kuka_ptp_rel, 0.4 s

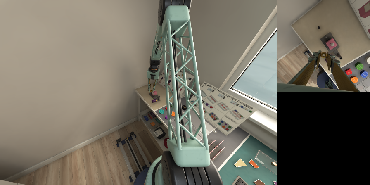R joints 29 47 98 1 37 -167, 729 -388 126, -3 3 -100, -68 -74 0, 25. Torso joints 147. Camera 54 168 824, 66 -38 -65, -50 -87 0

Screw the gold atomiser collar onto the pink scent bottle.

PTP_REL {A1 3.12, A2 3.06, A3 -12.61, A4 1.11, A5 15.93, A6 -0.72}
GRIP(0.0)
